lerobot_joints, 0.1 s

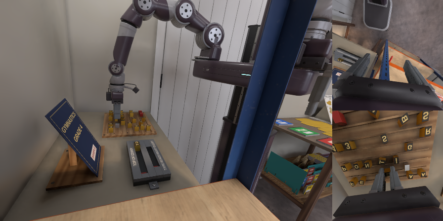R joints 25 63 13 88 -1 16 -8, 428 -365 898, -1 0 -100, 28 96 0, 17. L joints 5 5 19 142 0 13 -5, 269 207 1111, 0 0 -100, 0 100 0, 94. Torso joints 878. Base. Camera 672 307 1166, -60 -74 -30, -79 60 11
{"right_j1.pos": 25.5, "right_j2.pos": 63.5, "right_j3.pos": 13.2, "right_j4.pos": 88.2, "right_j5.pos": -0.8, "right_j6.pos": 15.6, "right_j7.pos": -8.4, "right_grip.pos": 18, "left_j1.pos": 5.3, "left_j2.pos": 5.0, "left_j3.pos": 19.2, "left_j4.pos": 142.3, "left_j5.pos": -0.2, "left_j6.pos": 13.2, "left_j7.pos": -5.0, "left_grip.pos": 100, "t1.pos": 877.9, "forward.pos": 0.0, "left.pos": 0.0, "turn_left.pos": 0.0}

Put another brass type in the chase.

{"right_j1.pos": 25.1, "right_j2.pos": 60.0, "right_j3.pos": 13.2, "right_j4.pos": 90.5, "right_j5.pos": -0.6, "right_j6.pos": 16.9, "right_j7.pos": -7.2, "right_grip.pos": 11, "left_j1.pos": 5.3, "left_j2.pos": 4.9, "left_j3.pos": 19.2, "left_j4.pos": 142.3, "left_j5.pos": -0.2, "left_j6.pos": 13.2, "left_j7.pos": -5.1, "left_grip.pos": 100, "t1.pos": 877.9, "forward.pos": 0.0, "left.pos": 0.0, "turn_left.pos": 0.0}
